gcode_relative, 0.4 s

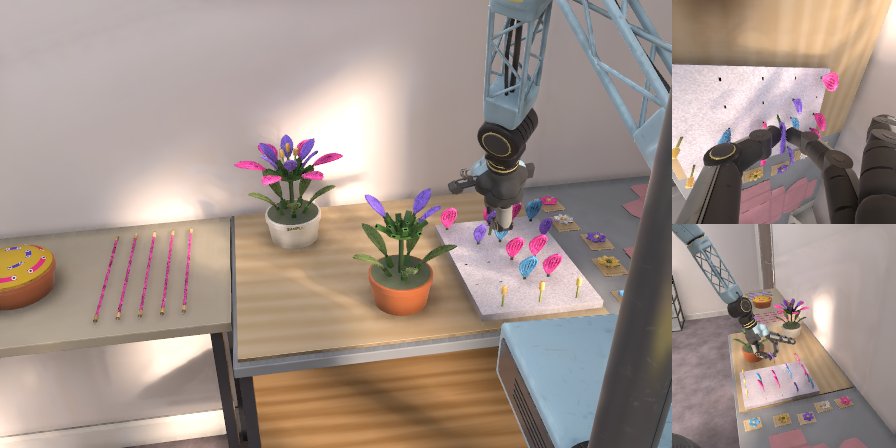R 753 53 151, 44 -12 -89, 90 7 43, 3, tips 0 -15 176, 30 117 164, 0 11 178, -30 122 160. Camera -433 467 864, 86 -6 -51, -9 -100 -3

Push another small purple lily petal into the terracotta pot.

G91 G1 X-8.1 Y8.9 Z32.9 A12.1 B-13.9 C2.3 S0.0
